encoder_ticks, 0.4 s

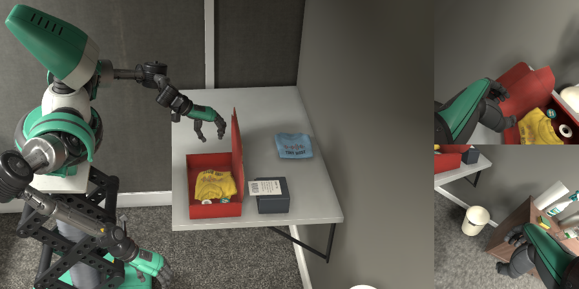R joints 38 124 -80 132 24 -12 77, 286 -457 89, 0 0 -100, 100 -10 0, 50, tips 15 14 125, 21 79 125, 4 79 125, -13 80 121, -28 82 109. L joints 79 22 -69 113 31 -100 73, 499 -20 276, 21 0 -98, -98 0 -21, 41, tips 15 -19 124, 21 -75 126, 4 -75 125, -13 -75 122, -28 -77 110. Torso joints 274. Base. Camera 376 -1496 1381, 8 79 -61, 100 -10 0
2482,3458,1139,3546,2318,1913,2919,50,15,14,125,21,79,125,4,79,125,-13,80,121,-28,82,109,2943,2300,1259,3337,2397,914,2884,41,15,-19,124,21,-75,126,4,-75,125,-13,-75,122,-28,-77,110,274,0,0,2048

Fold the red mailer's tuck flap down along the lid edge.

2482,3459,1139,3546,2319,1913,2919,50,15,14,125,21,79,125,5,79,125,-13,80,121,-28,82,110,2967,2351,1302,3307,2410,969,2813,41,15,-19,124,21,-75,125,4,-75,125,-13,-74,122,-28,-77,110,273,0,0,2048
